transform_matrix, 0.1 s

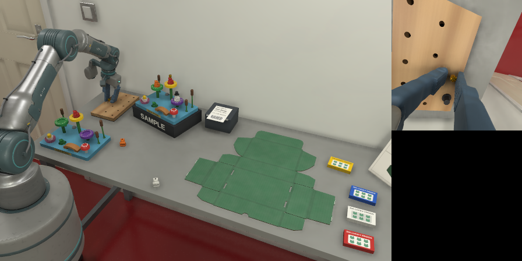R 715 203 32, 0 19 -98, -3 98 19, 21. Base. Camera -438 -874 901, 73 37 -57, 45 -89 -1
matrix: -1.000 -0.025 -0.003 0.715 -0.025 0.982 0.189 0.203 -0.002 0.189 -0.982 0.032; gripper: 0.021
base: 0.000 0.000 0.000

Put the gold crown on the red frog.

matrix: -1.000 -0.026 -0.003 0.715 -0.026 0.982 0.188 0.203 -0.002 0.188 -0.982 0.031; gripper: 0.010
